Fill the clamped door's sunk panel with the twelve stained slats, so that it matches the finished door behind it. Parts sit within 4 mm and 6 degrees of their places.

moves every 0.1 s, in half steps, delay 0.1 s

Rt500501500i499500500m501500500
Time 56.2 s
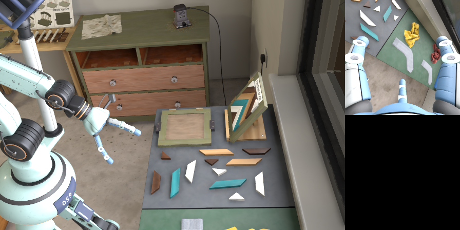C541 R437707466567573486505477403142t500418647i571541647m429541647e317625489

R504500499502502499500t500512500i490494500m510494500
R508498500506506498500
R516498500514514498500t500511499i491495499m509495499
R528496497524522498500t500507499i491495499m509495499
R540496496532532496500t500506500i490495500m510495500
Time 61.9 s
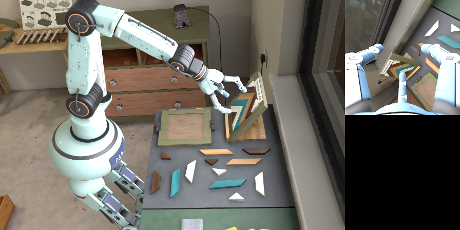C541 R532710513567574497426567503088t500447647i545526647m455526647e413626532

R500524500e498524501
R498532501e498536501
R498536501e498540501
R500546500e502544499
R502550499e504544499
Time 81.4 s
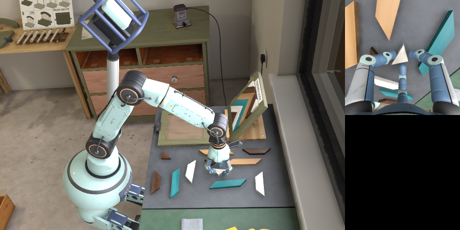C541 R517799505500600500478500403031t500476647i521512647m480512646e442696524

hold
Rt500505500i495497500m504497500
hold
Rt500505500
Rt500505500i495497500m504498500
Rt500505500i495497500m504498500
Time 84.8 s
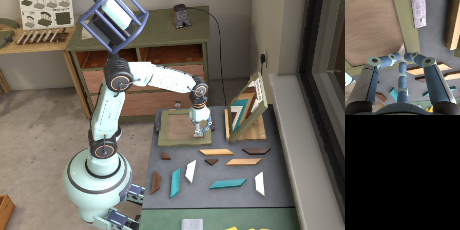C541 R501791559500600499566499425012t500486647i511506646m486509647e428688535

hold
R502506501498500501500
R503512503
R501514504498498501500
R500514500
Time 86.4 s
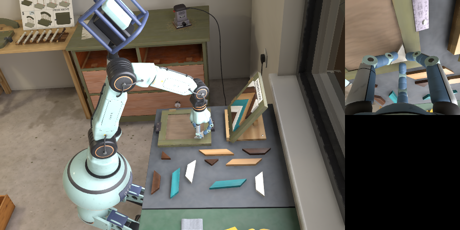C541 R502796560500600498566499425028t500477646i518510646m481511646e431689536

hold
hold
hold
R502498499
R502496499
R500492500
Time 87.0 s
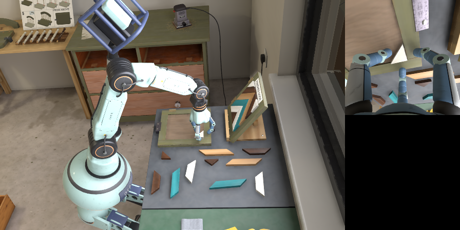C541 R502795559500600498566499425052t500466646i529517647m470517646e431689536

R500488500
R501484496500502500500
R503482487500504500500
R508482469500508500500
R516486448500514500500
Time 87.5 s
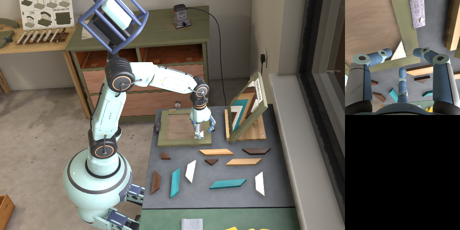C541 R502792558500600498565499424052t500466646i529517647m470517646e429688535

R525490427500520500500
R535494412500524500500
R545498402500526500500
R551500402500528500500
R559500410498528501500
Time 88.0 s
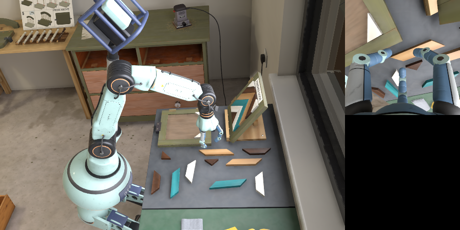C541 R510789538500600499550500413052t500466646i529517647m470517646e432690532

R571500417498528499500
R583500431499528498500
R595500444499528498500
R601502467498528499500
R606504495498528499500
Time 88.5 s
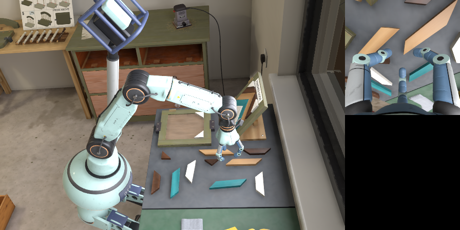C541 R530789517499600500525500403052t500466646i529517647m470517646e448700527

R605506522499528498500
R595510546499528498500
R577514556499524498500
R549516553499518498500
R527514539499512498500
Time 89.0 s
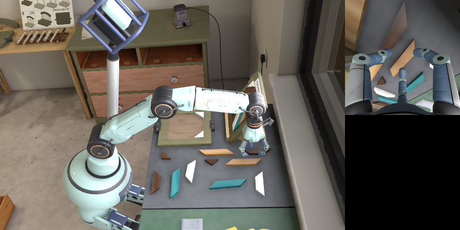C541 R556791523499600499500499400052t500466646i529517647m470517646e470722529

R514508523499508498500
R507504511
hold
R501502502
hold
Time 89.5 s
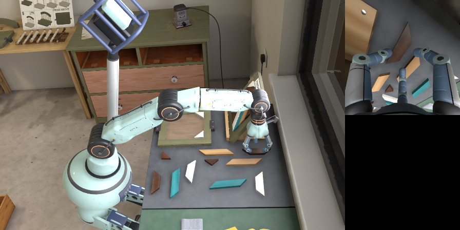C541 R560794529500600499493499400052t500466646i529517647m470517646e473727532

hold
R500508500
R500516500502500499500
R500522500
R500522500
R500518500499498498500
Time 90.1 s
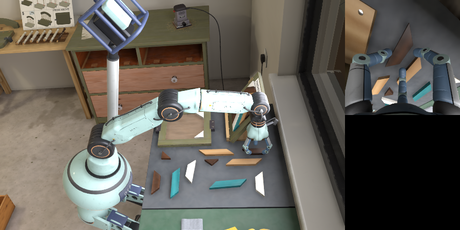C541 R560797529500600500493500400052t500466646i529517647m470517646e473728532

R500512500
R500504500500500500500
R500502500
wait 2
Rt500505500i494497499m505497500
Rt500511500i489494499m510494500
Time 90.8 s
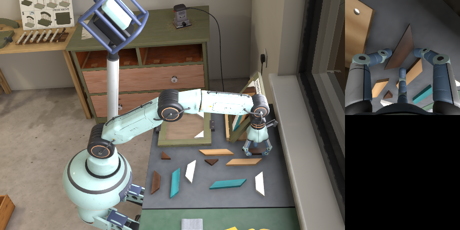C541 R560799529500600500494500400052t500466646i529517647m470517646e473728532

Rt500511500i489494500m510494500
Rt500501500i499499500m501499500
Rt500502499i496497498m504497498
Rt500504498i495496497m506496497
Rt500507498i492495497m509495497
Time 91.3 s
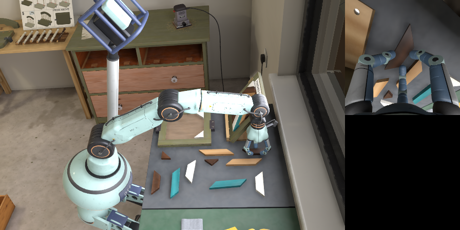C541 R560799529500600500494500400035t500474646i521513646m478513646e473728532

hold
hold
hold
Rm501497499
R500496500
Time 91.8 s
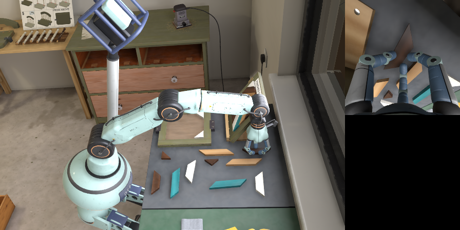C541 R560799529500600500494500400024t500476646i515511644m485511644e473728532

R499486498
R494468491500494500500
R485456483500486500500
R468458471500474500500
R448466460500462500500
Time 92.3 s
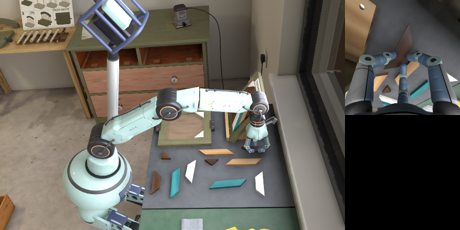C541 R558793527500600500499500400024t500476646i515511644m485511644e471725531

R423476458500450500500
R401486468501440502500
R390494491501434502500
R388498515501432502500
R392498538501432502500
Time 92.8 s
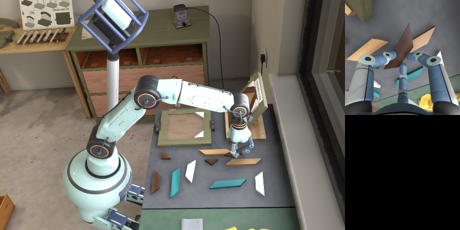C541 R537788519501600500546500411024t500476646i515511644m485511644e452703528

R404500558501434502500
R416500576501434502500
R426500588501434502500
R436500597501432502500
R448500602501432502500
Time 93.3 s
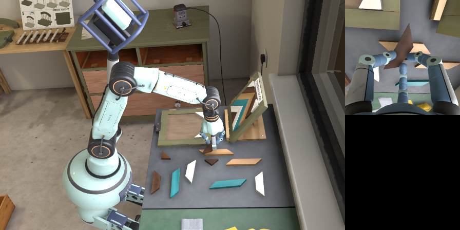C541 R512788536501600500589499455024t500476646i515511644m485511644e432690532

R462500607501434502500
R469500611501434502500
R476502614501434502500
R484504614501434502500
R492506614502436501500
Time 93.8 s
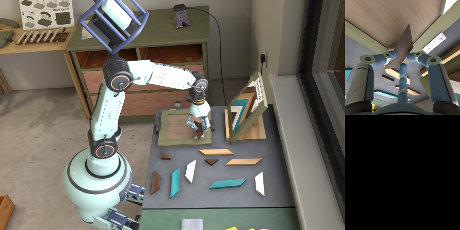C541 R501788565500600499599500516024t500476646i515511644m485511644e428688536

R497510606502440501500
R499512585502452501500
R502512564502464499500
R504510538502478499500
R501508520500488500500
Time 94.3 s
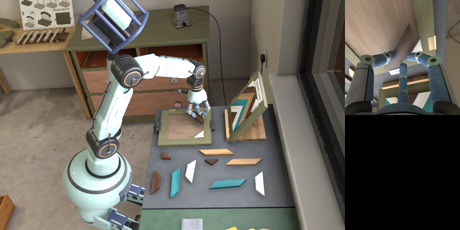C541 R500791590500600499579500562024t500476646i515511644m485511644e435692545

hold
R501500502502500499500
hold
hold
R499506502493500506500
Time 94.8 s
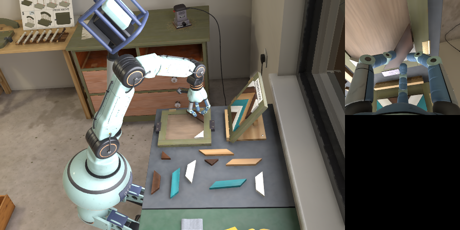C541 R501792593500600500575500566024t500476646i515511644m485511644e437693547

R498512507488500511500
R500514506492500508500
R499512502497500503500
hold
R500504500
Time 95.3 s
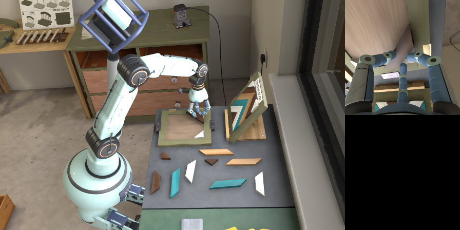C541 R500794594495600494575508566024t500476646i515511644m485511644e440695550

R500504500
R500506500
R502506501
R503504503
hold
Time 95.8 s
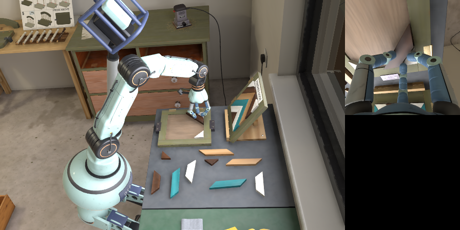C541 R500796594495600494575508566024t500476646i515511644m485511644e441696551

R500500500
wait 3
Rt500502499i502499500m497499500
Rt500495501i509503502m491503502
Rt500490500i514506502m486506502
Rt500490501i514506502m488506502
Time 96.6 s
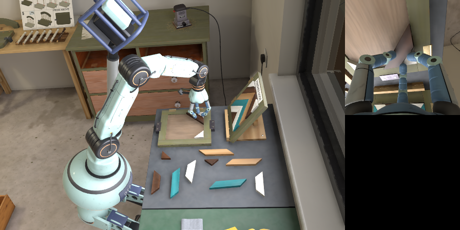C541 R500796594495600494575508566027t500476646i516511644m483511645e441696551

Ri513506501m490505501
Ri511505502m495502501
Ri510505502m498501500
hold
R500500500i504503501m501500500
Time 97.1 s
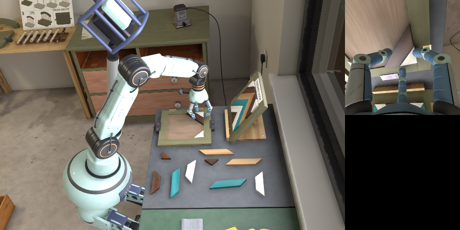C541 R500795594495600494575508566053t500466647i530517646m470517647e441696551

R500494500i497499500
R500488500i495498500
R499486498
R496484491500502500500
R491482480500506500500
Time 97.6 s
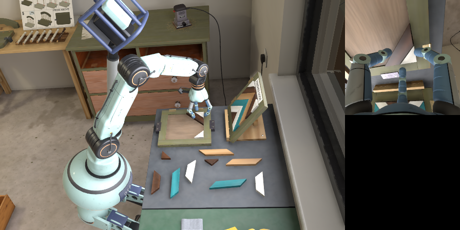C541 R500794594495600494575508566053t500466647i531518647m471517647e440695550

R479484460500510500500
R470486440502514499500
R460490417501518498500
R451494401501522498500
R448498394500524500500
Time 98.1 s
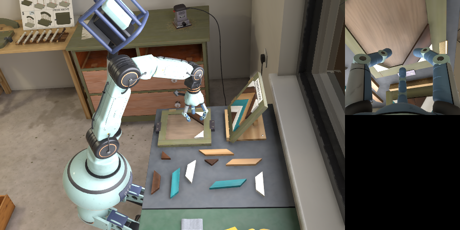C541 R494790581495600496582506557052t500466647i530517647m471517647e431689541

R448498394500526500500
R448500396499526498500
R445500392499524498500
R445500392500524500500
R448500394500526500500
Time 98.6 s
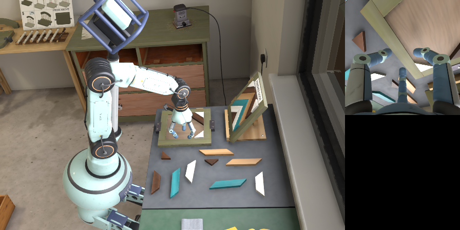C541 R479789552497600498593504537052t500466647i530517647m471517647e410683530

R448500394499526498500
R450498395498524499500
R448500396498524499500
R448504394499524498500
R450506395499524498500
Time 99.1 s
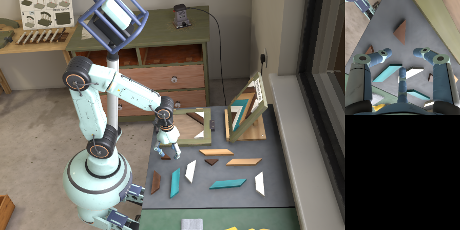C541 R465789524499600500599501514052t500466647i530517647m471517647e392681534

R453510401498524501500
R460514419498520501500
R472514439498514501500
R484512463
R493510479498504501500
